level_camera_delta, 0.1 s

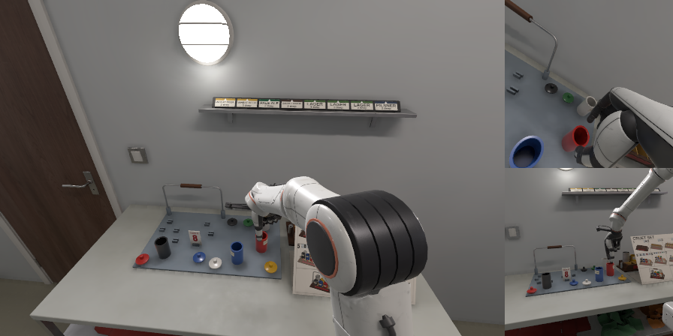R 39 658 654, 1 100 -1, 21 1 98, 37, tips 22 26 176, 21 107 178, 9 62 105, -14 57 94, -30 56 85. Base. Camera 785, 0 49 87, 100 0 0

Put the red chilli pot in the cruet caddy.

R500506500t500500500i500499500m500500500r500500500l500500500 B500500500
